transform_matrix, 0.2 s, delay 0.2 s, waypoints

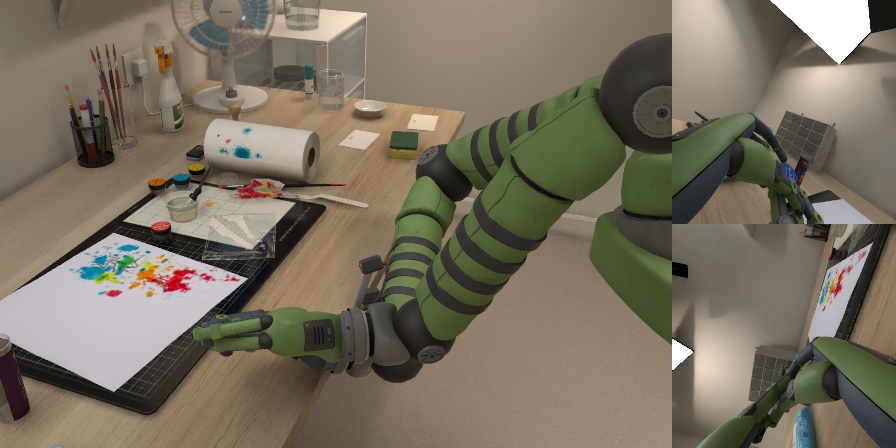R 673 -309 109, 88 31 35, 38 -92 -12, 16, tips 15 20 147, 15 66 145, 6 37 68. L 672 -316 122, 64 -70 -33, -75 -47 -47, 32, tips 16 -7 146, 15 -74 143, 7 -34 82. Camera 821 330 646, -37 -78 -50, -90 43 1
right matrix: -0.282 0.376 0.883 0.673 -0.240 -0.918 0.314 -0.309 0.929 -0.124 0.350 0.109; gripper: 0.016; thumb: 0.015 0.020 0.147; index: 0.015 0.066 0.145; middle: 0.006 0.037 0.068
left matrix: -0.174 -0.752 0.636 0.672 -0.540 -0.467 -0.700 -0.316 0.823 -0.466 -0.325 0.122; gripper: 0.032; thumb: 0.016 -0.007 0.146; index: 0.015 -0.074 0.143; middle: 0.007 -0.034 0.082

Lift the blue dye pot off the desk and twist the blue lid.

right matrix: -0.289 0.377 0.880 0.673 -0.227 -0.920 0.320 -0.310 0.930 -0.107 0.351 0.109; gripper: 0.000; thumb: 0.014 0.029 0.147; index: 0.016 0.054 0.142; middle: 0.007 0.036 0.067
left matrix: -0.174 -0.752 0.636 0.673 -0.540 -0.467 -0.700 -0.317 0.824 -0.465 -0.325 0.121; gripper: 0.021; thumb: 0.015 -0.015 0.146; index: 0.015 -0.067 0.143; middle: 0.007 -0.033 0.082
